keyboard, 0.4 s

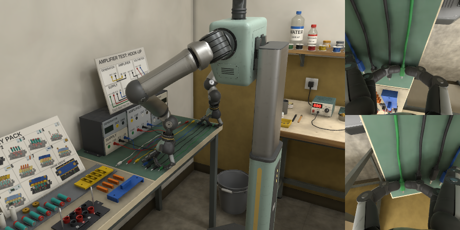R 238 813 1893, 1 96 28, -84 -14 52, 7, tips 0 -14 128, 23 98 133, 0 12 128, -23 98 133. L -74 814 1388, -20 97 -16, 85 9 -53, 8, tips 0 14 128, 23 -102 130, 0 -12 131, -23 -102 130. Base. Camera 815, -1 36 93, 100 3 0

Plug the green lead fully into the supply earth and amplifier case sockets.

R> x7 thumb 0 1 -1 index 0 -8 5 middle 0 -1 -1 ring 0 -8 6 L> x8 thumb 0 -1 -1 index 0 9 6 middle 0 2 -1 ring 0 7 5
